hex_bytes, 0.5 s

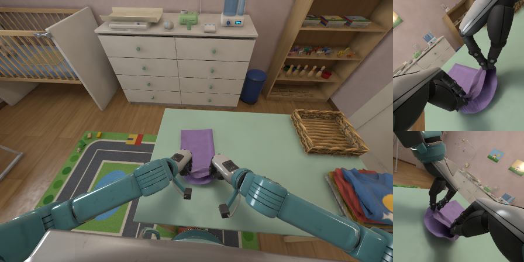R 59 508 208, -21 97 14, -35 -21 91, 0, tips 15 41 126, 22 48 125, 5 48 126. L -34 534 233, 12 99 3, -33 7 -94, 0, tips 16 -35 125, 22 -50 126, 5 -50 125. Base. Camera 1374, 0 79 61, 100 0 0

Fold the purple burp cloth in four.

7D19137508A68037F9FFF8008008008008008008008008007CB74476278C82980EFFF800800800800800800800800800800800800
